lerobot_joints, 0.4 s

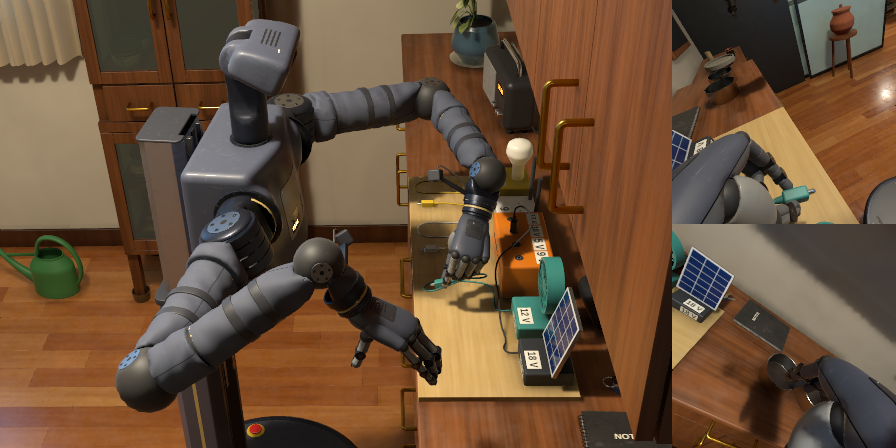R joints 110 103 -75 124 -88 86 -158, 370 -440 1130, 0 0 -100, 100 0 0, 96, tips 15 -12 123, 21 106 124, 4 106 125, -13 107 122, -28 104 102. L joints 87 34 -92 101 120 -54 -24, 422 -7 965, -33 -9 -94, -8 99 -6, 3, tips 15 -34 124, 16 -58 125, 7 -45 64, -10 -42 57, -22 -42 52. Torso joints 675. Base. Camera 501 -1517 2130, -16 81 -56, 99 16 -4
{"right_j1.pos": 110.0, "right_j2.pos": 102.6, "right_j3.pos": -75.3, "right_j4.pos": 123.9, "right_j5.pos": -88.0, "right_j6.pos": 86.4, "right_j7.pos": -158.2, "right_grip.pos": 100, "right_thumb_x.pos": 14.9, "right_thumb_y.pos": -12.1, "right_thumb_z.pos": 123.1, "right_index_x.pos": 21.1, "right_index_y.pos": 105.7, "right_index_z.pos": 124.2, "right_middle_x.pos": 3.9, "right_middle_y.pos": 106.3, "right_middle_z.pos": 125.3, "right_ring_x.pos": -12.5, "right_ring_y.pos": 106.7, "right_ring_z.pos": 121.6, "right_little_x.pos": -28.1, "right_little_y.pos": 104.4, "right_little_z.pos": 102.2, "left_j1.pos": 86.7, "left_j2.pos": 34.1, "left_j3.pos": -92.5, "left_j4.pos": 101.4, "left_j5.pos": 120.2, "left_j6.pos": -54.4, "left_j7.pos": -23.7, "left_grip.pos": 3, "left_thumb_x.pos": 14.9, "left_thumb_y.pos": -33.5, "left_thumb_z.pos": 124.3, "left_index_x.pos": 16.0, "left_index_y.pos": -58.2, "left_index_z.pos": 125.4, "left_middle_x.pos": 6.8, "left_middle_y.pos": -44.9, "left_middle_z.pos": 64.0, "left_ring_x.pos": -9.8, "left_ring_y.pos": -41.8, "left_ring_z.pos": 57.1, "left_little_x.pos": -21.9, "left_little_y.pos": -41.7, "left_little_z.pos": 51.5, "t1.pos": 675.2, "forward.pos": 0.0, "left.pos": 0.0, "turn_left.pos": 0.0}

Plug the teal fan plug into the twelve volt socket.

{"right_j1.pos": 110.1, "right_j2.pos": 102.5, "right_j3.pos": -75.1, "right_j4.pos": 123.9, "right_j5.pos": -87.9, "right_j6.pos": 86.7, "right_j7.pos": -158.2, "right_grip.pos": 100, "right_thumb_x.pos": 14.9, "right_thumb_y.pos": -12.0, "right_thumb_z.pos": 123.1, "right_index_x.pos": 21.1, "right_index_y.pos": 105.6, "right_index_z.pos": 124.3, "right_middle_x.pos": 3.9, "right_middle_y.pos": 106.3, "right_middle_z.pos": 125.3, "right_ring_x.pos": -12.6, "right_ring_y.pos": 106.7, "right_ring_z.pos": 121.6, "right_little_x.pos": -28.2, "right_little_y.pos": 104.3, "right_little_z.pos": 102.2, "left_j1.pos": 90.9, "left_j2.pos": 45.2, "left_j3.pos": -90.7, "left_j4.pos": 111.7, "left_j5.pos": 113.2, "left_j6.pos": -51.7, "left_j7.pos": -30.9, "left_grip.pos": 0, "left_thumb_x.pos": 15.3, "left_thumb_y.pos": -40.5, "left_thumb_z.pos": 122.4, "left_index_x.pos": 17.1, "left_index_y.pos": -50.7, "left_index_z.pos": 123.2, "left_middle_x.pos": 6.8, "left_middle_y.pos": -44.8, "left_middle_z.pos": 63.0, "left_ring_x.pos": -9.9, "left_ring_y.pos": -42.5, "left_ring_z.pos": 56.4, "left_little_x.pos": -21.6, "left_little_y.pos": -41.7, "left_little_z.pos": 51.3, "t1.pos": 673.7, "forward.pos": 0.0, "left.pos": 0.0, "turn_left.pos": 0.0}
